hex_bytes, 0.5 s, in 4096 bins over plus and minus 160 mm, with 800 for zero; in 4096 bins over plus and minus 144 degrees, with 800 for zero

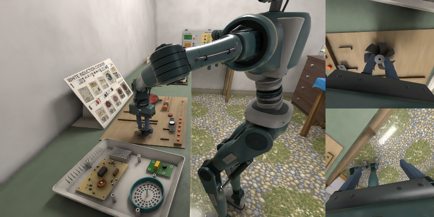R 359 293 1187, 0 100 0, 66 0 75, 110. L -96 446 650, 0 100 0, -91 0 41, 28. Base. Camera 1275, 0 47 88, 100 1 0

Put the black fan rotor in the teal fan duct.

800800800800800800000A4A6945228047FF819C7F800800800
